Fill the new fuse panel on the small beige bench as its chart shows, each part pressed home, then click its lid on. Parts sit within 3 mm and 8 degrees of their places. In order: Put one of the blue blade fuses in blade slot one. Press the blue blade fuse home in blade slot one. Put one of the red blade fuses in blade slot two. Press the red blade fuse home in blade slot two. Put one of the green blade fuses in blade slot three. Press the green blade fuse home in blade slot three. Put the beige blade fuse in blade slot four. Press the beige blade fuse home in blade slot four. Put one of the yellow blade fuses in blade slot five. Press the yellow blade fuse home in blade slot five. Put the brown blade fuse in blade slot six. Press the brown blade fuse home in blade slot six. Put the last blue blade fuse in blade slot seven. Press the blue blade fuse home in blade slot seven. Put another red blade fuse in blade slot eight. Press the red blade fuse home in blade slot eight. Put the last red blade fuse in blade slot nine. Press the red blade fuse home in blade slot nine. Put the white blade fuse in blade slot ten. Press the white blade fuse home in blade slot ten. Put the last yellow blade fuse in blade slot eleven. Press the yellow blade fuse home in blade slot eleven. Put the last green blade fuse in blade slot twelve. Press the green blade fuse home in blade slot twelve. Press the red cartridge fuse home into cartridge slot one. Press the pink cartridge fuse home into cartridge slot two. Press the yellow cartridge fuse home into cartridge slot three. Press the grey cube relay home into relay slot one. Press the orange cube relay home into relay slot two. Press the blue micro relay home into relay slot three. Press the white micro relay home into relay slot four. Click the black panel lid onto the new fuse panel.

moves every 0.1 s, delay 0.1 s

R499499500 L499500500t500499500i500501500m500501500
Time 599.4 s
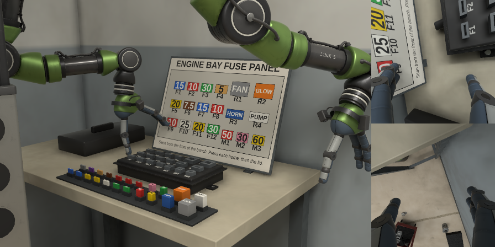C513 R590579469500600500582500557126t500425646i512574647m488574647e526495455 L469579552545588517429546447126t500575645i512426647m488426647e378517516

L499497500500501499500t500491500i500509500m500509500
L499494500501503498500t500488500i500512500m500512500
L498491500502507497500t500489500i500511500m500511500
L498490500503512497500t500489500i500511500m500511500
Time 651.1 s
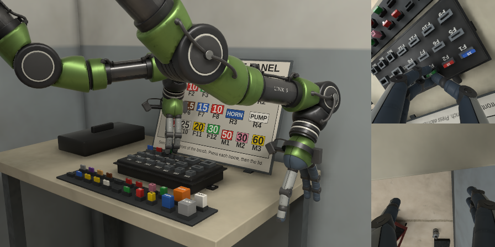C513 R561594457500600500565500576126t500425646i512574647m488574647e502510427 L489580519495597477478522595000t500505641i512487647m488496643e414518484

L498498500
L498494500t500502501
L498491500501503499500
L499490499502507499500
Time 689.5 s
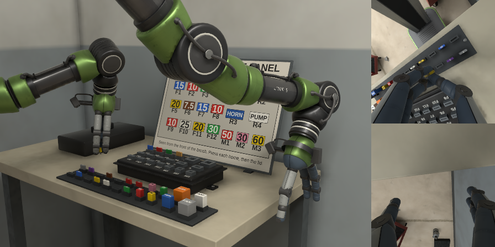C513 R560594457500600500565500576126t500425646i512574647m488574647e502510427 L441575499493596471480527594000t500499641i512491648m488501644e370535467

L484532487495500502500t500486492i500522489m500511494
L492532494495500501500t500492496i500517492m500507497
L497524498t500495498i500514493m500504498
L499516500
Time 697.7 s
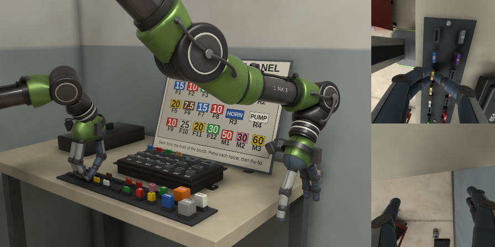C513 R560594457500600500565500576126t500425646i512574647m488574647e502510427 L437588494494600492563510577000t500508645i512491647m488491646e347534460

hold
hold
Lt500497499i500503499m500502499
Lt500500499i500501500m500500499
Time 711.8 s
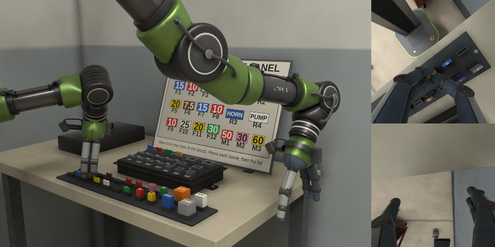C513 R560594457500600500565500576126t500425646i512574647m488574647e502510427 L438588495487598487485511598000t500504643i512494646m488498644e364535464

hold
hold
L499502499
L499501499
hold
L499502499t500493497i500520488
hold
L499503499
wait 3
L499501499t500494498i500517490m500504498
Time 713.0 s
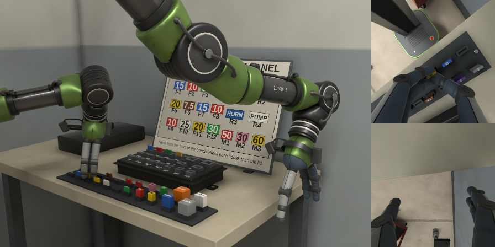C513 R560594457500600500565500576126t500425646i512574647m488574647e502510427 L438588495487598487485511598000t500505643i512494646m488499643e364536464

L499500499t500496499i500512494m500502499
Lt500499500i500504498m500501500
Lt500501500i500499500m500499500
L499500500t500502500i500498500m500498500
Lt500503500i500498500m500497500
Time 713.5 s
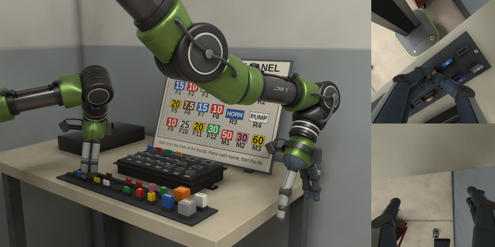C513 R561594457500600500565500576126t500425646i512574647m488574647e502510427 L438588495487598487485511598000t500505643i512492647m488497644e364536464

Li500499499
hold
Lt500502500
hold
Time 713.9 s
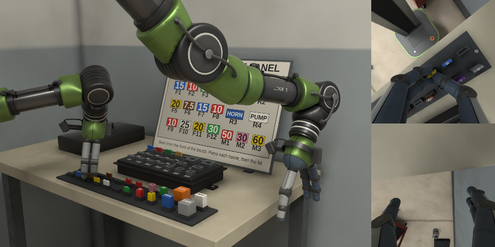C513 R560594457500600500565500576126t500425646i512574647m488574647e502510427 L438588495487598487485511598000t500508643i512490646m488495644e364536464

hold
hold
hold
Lt500504502i500499501m500497502
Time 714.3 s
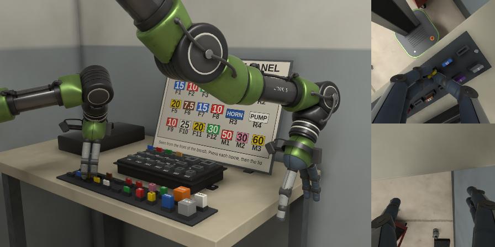C513 R560594457500600500565500576126t500425646i512574647m488574647e502510427 L438588495487598487485511598000t500509643i512490646m488495644e364536464

Lt500500503i500503501m500500503
Lt500500502
Lt500497501i500505500m500502501
Lt500495500i500505500
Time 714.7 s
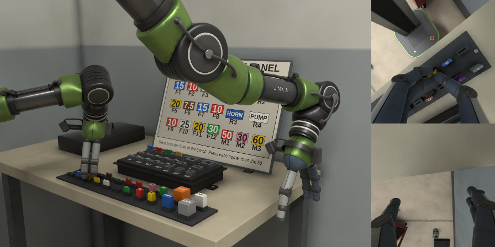C513 R560594457500600500565500576126t500425646i512574647m488574647e502510427 L438588495487598487485511598000t500510646i512491647m488495646e364536464

Lt500495498i500504498m500502499
Lt500492495i500507496m500505497
hold
Lt500491496i500508497m500506498
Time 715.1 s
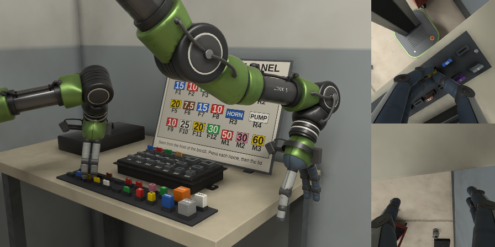C513 R561594457500600500565500576126t500425646i512574647m488574647e502510427 L438588495487598487485511598000t500508645i512493647m488497646e364536464

L499499499t500495499i500506498m500502500
L499497499
hold
hold
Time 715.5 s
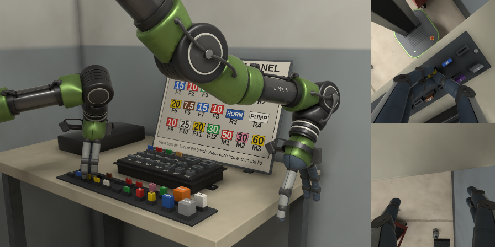C513 R561594457500600500565500576126t500425646i512574647m488574647e502510427 L438588495487598487485511598000t500508645i512493647m488498645e364536464

hold
hold
hold
L499501500
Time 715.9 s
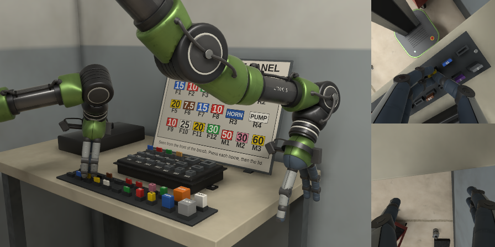C513 R560594457500600500565500576126t500425646i512574647m488574647e502510427 L438588495487598487485511598000t500507645i512493647m488498645e364536464

Lt500497499i500504499m500501500
L499502500t500499500i500501500
Lt500501500i500499500m500499500
Lt500503500i500498499m500498499
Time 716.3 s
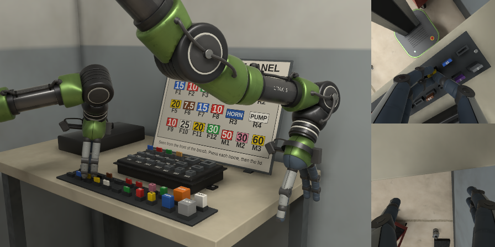C513 R560594457500600500565500576126t500425646i512574647m488574647e502510427 L438588495487598487485511598000t500507645i512492647m488498646e364535465

Lt500504500i500497499m500496499
Lt500506501i500496500m500495500
Lt500508501i500495500m500491501
Lt500505501i500497500
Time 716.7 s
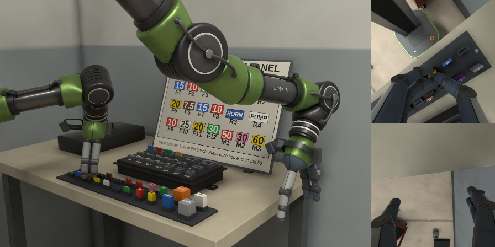C513 R561594457500600500565500576126t500425646i512574647m488574647e502510427 L438588495487598487485511598003t500511645i512489647m488495645e364536465

Lt500502500m500491502
Lm500490503
L499499499m500490503
L499494499m500490503
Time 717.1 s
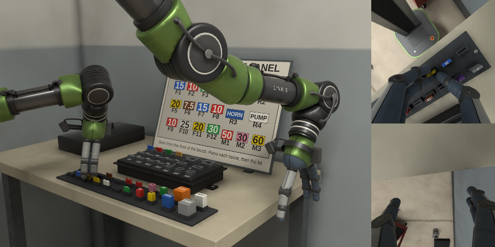C513 R560594457500600500565500576126t500425646i512574647m488574647e502510427 L438588495487598487485511598009t500515646i512486647m488491645e364536465

L499489498500501500500m500490503
L497488497500505499500
L495489497500509499500
L495493497500513498500m500501500
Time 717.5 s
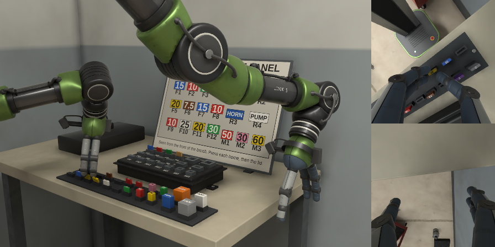C513 R561594457500600500565500576126t500425646i512574647m488574647e502510427 L438585494487598487488511599014t500514645i512486647m488481648e363536464

L496496498499516497500m500505499
L498499499499517497500
L498500500499518496500m500504499
L499499500499519496500
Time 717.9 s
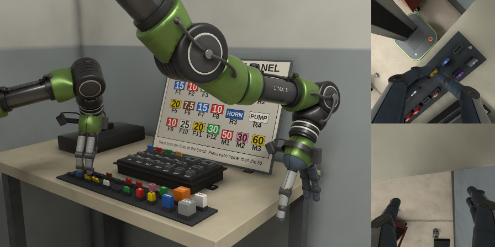C513 R560594457500600500565500576126t500425646i512574647m488574647e502510427 L437584494488599489506512599012t500514645i512486647m488485647e358535463

L498500500500519496500
L499499500500520496500
L499500500499520496500
L499499500499519496500
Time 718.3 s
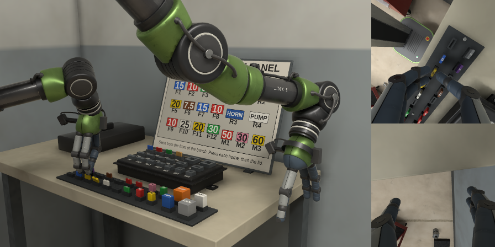C513 R561594457500600500565500576126t500425646i512574647m488574647e502510427 L437584494489599491526512596011t500514645i512486647m488486647e355535462

L499499500499519496500
L498500499499518496500
L499500499499518497500
L498500499500516497500
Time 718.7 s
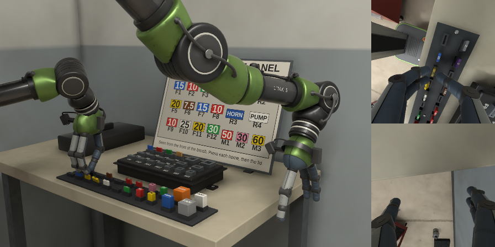C513 R560594457500600500565500576126t500425646i512574647m488574647e502510427 L437584494492599491549512586011t500514645i512486647m488486647e349534461

L498500500500514497500
L499499500500510498500
hold
hold
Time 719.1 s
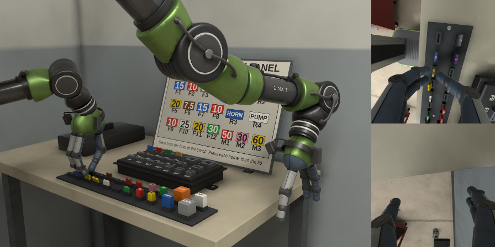C513 R560594457500600500565500576126t500425646i512574647m488574647e502510427 L437584494493599492562510578011t500514645i512486647m488486647e347534460

hold
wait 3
L498503499
L498506499
L498509499
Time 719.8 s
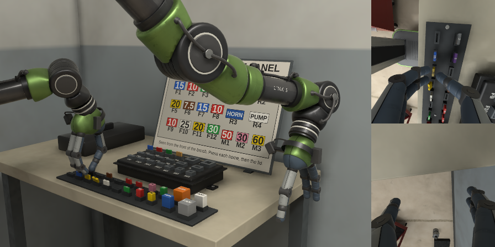C513 R560594457500600500565500576126t500425646i512574647m488574647e502510427 L437584494493599492563510577011t500514645i512486647m488486647e347534460

L499509500
L499508500
L499506500
hold
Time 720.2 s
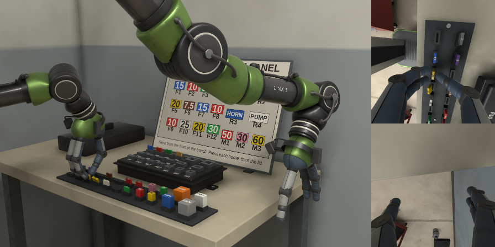C513 R560594457500600500565500576126t500425646i512574647m488574647e502510427 L437587494493599492563510577011t500514645i512486647m488486647e347534460

hold
hold
Lt500496500i500504500m500505500
Lt500495500i500505500m500506500
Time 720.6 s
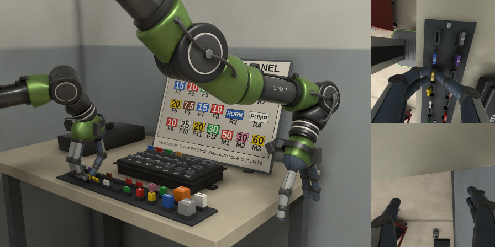C513 R560594457500600500565500576126t500425646i512574647m488574647e502510427 L437588494493599492563510577010t500514645i512487647m488487647e347534459

Lt500495500i500505500
Lt500495500i500505500m500506500
Lt500499500i500505500m500506500
Lt500498499i500502499m500503499
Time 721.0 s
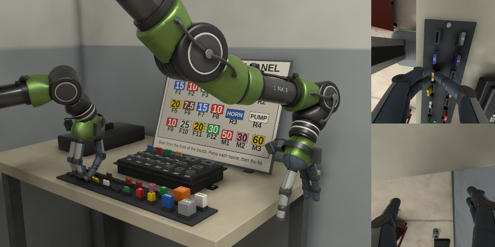C513 R560594457500600500565500576126t500425646i512574647m488574647e502510427 L437588494493599492563510577002t500510646i512491647m488491648e347534459

Lt500494497i500504497m500504497
Lt500491496i500505497m500505497
Lm500505497
Li500506498m500506498
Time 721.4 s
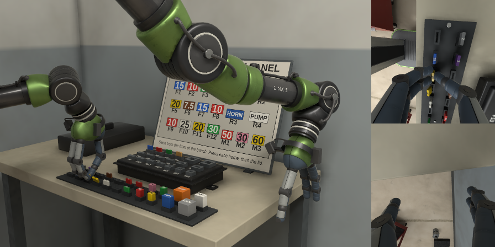C513 R560594457500600500565500576126t500425646i512574647m488574647e502510427 L437588494493599492563510577000t500509645i512491646m488492647e347534459

hold
Lt500496499i500503499m500503499
Lt500501500i500500499m500500499
Lt500502500i500498500m500498500
Lt500503500i500497500m500497500
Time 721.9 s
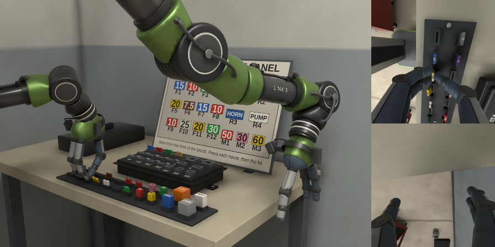C513 R560594457500600500565500576126t500425646i512574647m488574647e502510427 L437588494493599492563510577002t500510646i512491646m488491647e347534459

Lt500504500i500496500m500496500
Lt500503500
Lm500497500
hold
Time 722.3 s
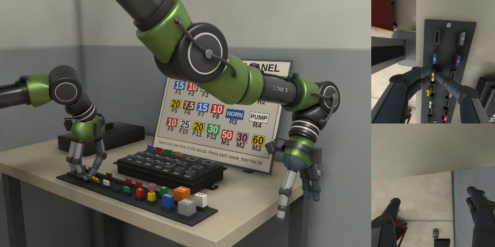C513 R560594457500600500565500576126t500425646i512574647m488574647e502510427 L437588494493599492563510577009t500514646i512488646m488488647e347534459

hold
L500500499
hold
hold
hold
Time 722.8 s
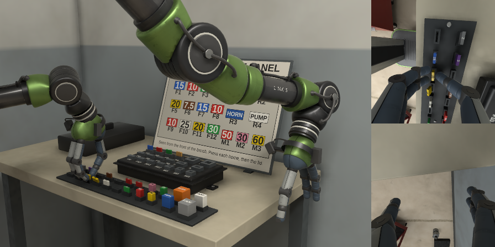C513 R560594457500600500565500576126t500425646i512574647m488574647e502510427 L437588494493599492563510577011t500514646i512487646m488487647e347534460

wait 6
Lt500495500i500504500m500506500
hold
Lt500495500i500505500m500506500
Lt500495500i500505500m500506499
Lt500499500i500501500m500502499
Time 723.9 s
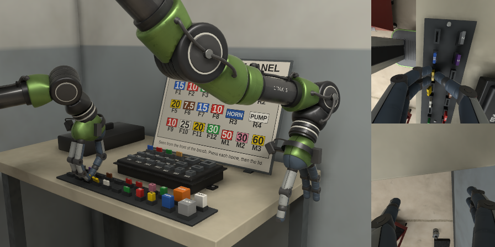C513 R560594457500600500565500576126t500425646i512574647m488574647e502510427 L437588494493599492563510577003t500510646i512490647m488491647e347534460

Lt500496498i500502499m500504498
Lt500493496i500504497m500506497
Lt500492496i500505497
Li500506498m500507498
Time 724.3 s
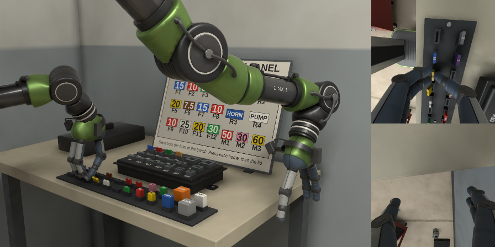C513 R560594457500600500565500576126t500425646i512574647m488574647e502510427 L437588494493599492563510577001t500509645i512491646m488492647e347534460

hold
Lm500507497
hold
L499499500
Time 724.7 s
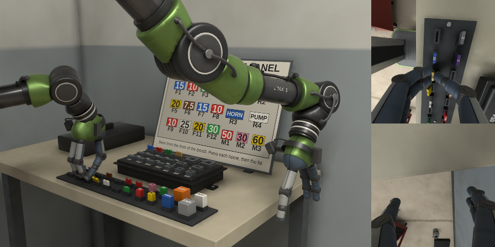C513 R560594457500600500565500576126t500425646i512574647m488574647e502510427 L437588494493599492563510577000t500509645i512491646m488492647e347534460

L499497500
L499495500
L499493500
L499491500
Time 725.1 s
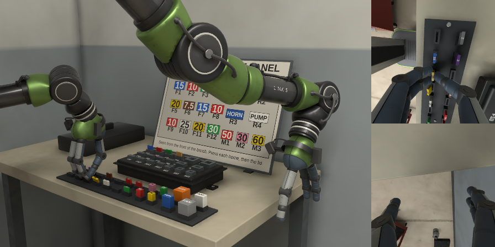C513 R560594457500600500565500576126t500425646i512574647m488574647e502510427 L437587494493599492563510577000t500509645i512491647m488493647e347534460

hold
hold
hold
L499499499
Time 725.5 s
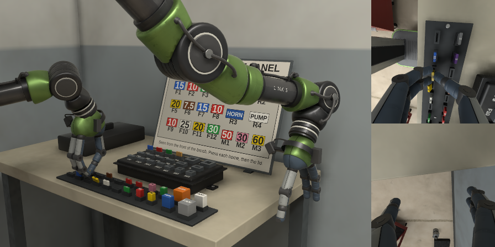C513 R560594457500600500565500576126t500425646i512574647m488574647e502510427 L437585494493599492563510577000t500509645i512491647m488493647e347534460

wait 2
L499490500
L500480501
L506470506
L514467513
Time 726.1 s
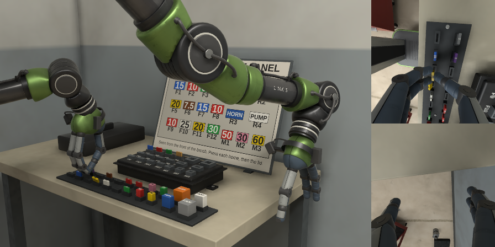C513 R560594457500600500565500576126t500425646i512574647m488574647e502510427 L437582494493599492563510577000t500509645i512491647m488493647e347534460

L526473524
L536483533499502500500
L543492540499503501500
L546496543500504501500
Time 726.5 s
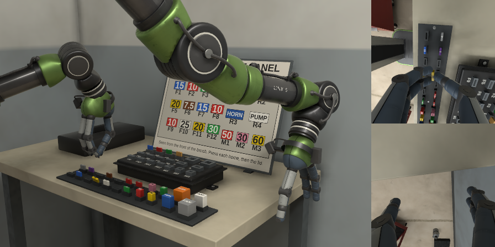C513 R560594457500600500565500576126t500425646i512574647m488574647e502510427 L446573502493599492563511577000t500509645i512491647m488493647e363536464

L547498543500504501500
L545499542500504500500
L538503535500503500500
L528506527500503500500
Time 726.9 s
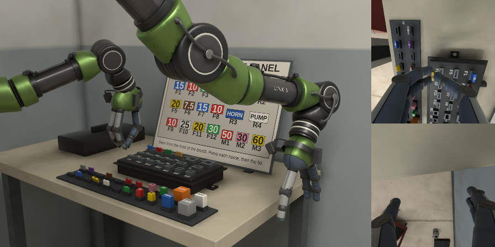C513 R561594457500600500565500576126t500425646i512574647m488574647e502510427 L460573515491599491566512574000t500509645i512491647m488493647e377534471

L516508516
L507507508
L502505502
Li500506497m500506498
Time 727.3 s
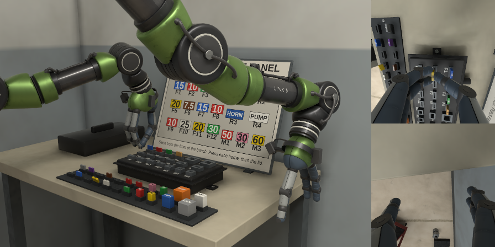C513 R561594457500600500565500576126t500425646i512574647m488574647e502510427 L468576522490599491568513572000t500509645i512491647m488493647e385532475

hold
hold
hold
L498501500t500491496i500507497m500507497
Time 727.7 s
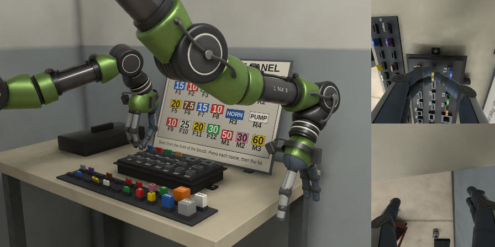C513 R560594457500600500565500576126t500425646i512574647m488574647e502510427 L468576522491599492568512572000t500509645i512491646m488492647e385532475

L498502500m500508497
L498503500
L499503500i500508497
L499502500
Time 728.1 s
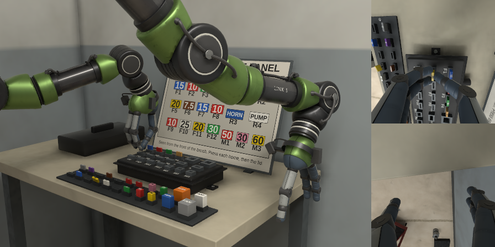C513 R561594457500600500565500576126t500425646i512574647m488574647e502510427 L468577522491599492568512572000t500509645i512491646m488492647e385532475

L499502500
L499502499
L498503499
L498504499
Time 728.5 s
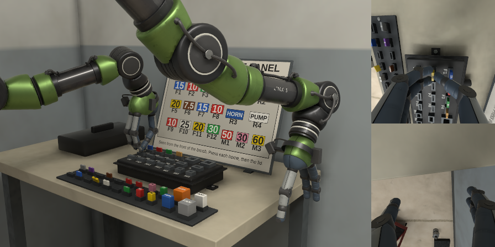C513 R560594457500600500565500576126t500425646i512574647m488574647e502510427 L468578522491599492568512572000t500509645i512491646m488493647e385532475

L498505500
hold
hold
hold
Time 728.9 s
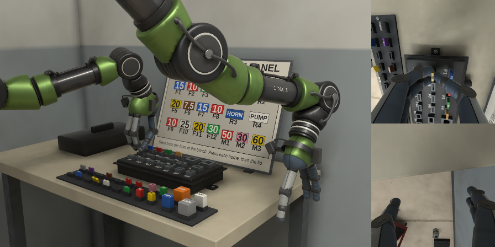C513 R560594457500600500565500576126t500425646i512574647m488574647e502510427 L468578522491599492568512572000t500508645i512491646m488492647e385532475

L498504499t500489495i500510495m500511495
L498505499t500488495i500511495
hold
L498505499
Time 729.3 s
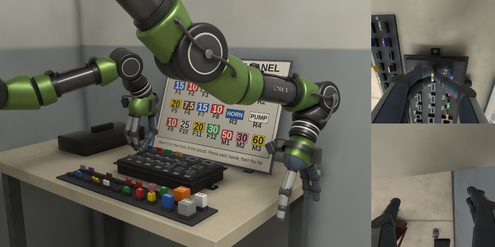C513 R560594457500600500565500576126t500425646i512574647m488574647e502510427 L468578522491599492568512572000t500508644i512491646m488493647e385532475

hold
hold
L497506499t500485493i500513495m500514494
L497507499i500514494m500514493
L497508499
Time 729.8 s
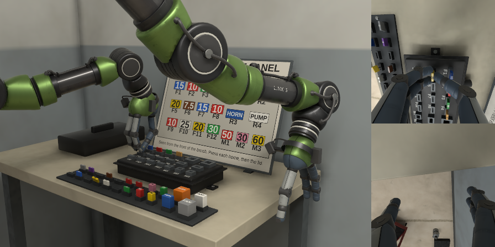C513 R560594457500600500565500576126t500425646i512574647m488574647e502510427 L468579522491599492568512572000t500508644i512491646m488493647e385532475

Lm500515493
L497508499
hold
hold
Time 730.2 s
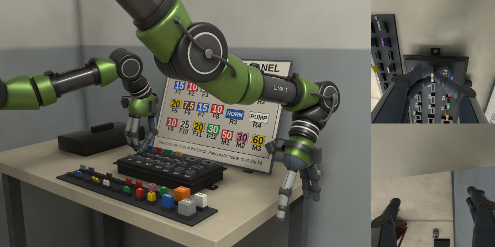C513 R560594457500600500565500576126t500425646i512574647m488574647e502510427 L468579522491599492568512572000t500508644i512491646m488493646e385532475

L497508499t500482491i500516492m500517492
L497509499i500517492
L497510499m500518492
L497510499t500481490i500516494
hold
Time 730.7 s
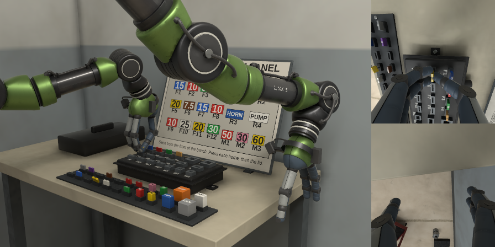C513 R560594457500600500565500576126t500425646i512574647m488574647e502510427 L468579522492599492568512572000t500507644i512491645m488493646e385532475

Li500516493
hold
hold
L497506499
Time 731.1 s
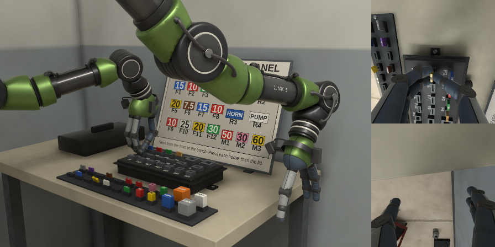C513 R560594457500600500565500576126t500425646i512574647m488574647e502510427 L468579522491599492568512572000t500506643i512490646m488492647e385532475

L497504499t500483492i500516493m500517492
L497502499
L498500499t500484492i500515493
Li500515494
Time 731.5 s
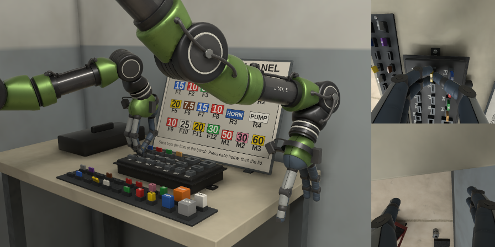C513 R561594457500600500565500576126t500425646i512574647m488574647e502510427 L468579522491599492568512572000t500506643i512491646m488492647e385533475

Lm500516492
Lt500484492
hold
hold
